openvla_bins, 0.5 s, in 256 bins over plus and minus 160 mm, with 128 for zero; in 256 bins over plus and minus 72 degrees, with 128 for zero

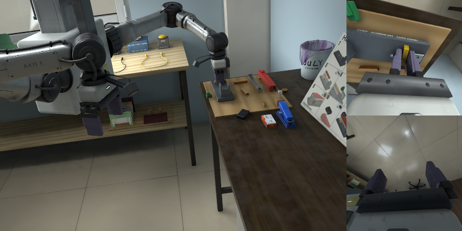R -166 10 887, 12 88 46, -32 47 -82, 94. L 207 -160 1623, 12 88 46, -5 -46 89, 16. Base. Camera 669, -12 -88 -46

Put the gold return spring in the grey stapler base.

128 128 128 128 128 128 255 127 114 118 128 128 128 43 128 128 128
